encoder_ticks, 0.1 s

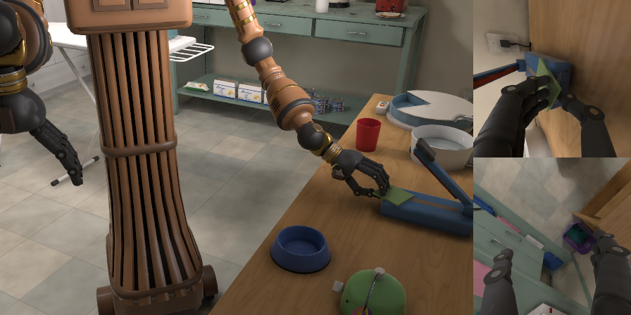R joints 52 0 61 0 -113 -90, 699 -237 1040, 0 0 -100, 0 100 0, 126, tips 0 -75 145, 23 74 147, 0 74 147, -23 74 147. L joints -6 22 69 -49 -32 91, 506 574 751, 62 61 -49, -35 -34 -87, 8, tips 0 14 145, 23 -12 147, 0 -12 146, -23 -12 147. Torso joints 856. Camera 1396 -111 1403, -84 27 -47, 30 95 0
2638,2048,2738,2048,768,1024,126,0,-75,145,23,74,147,0,74,147,-23,74,147,1985,2303,2831,1487,1684,3079,8,0,14,145,23,-12,147,0,-12,146,-23,-12,147,856

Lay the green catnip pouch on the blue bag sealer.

2638,2047,2737,2047,768,1024,126,0,-75,145,23,74,147,0,74,147,-23,74,147,1984,2307,2836,1539,1682,3037,25,0,22,145,23,-20,147,0,-20,146,-23,-20,146,855
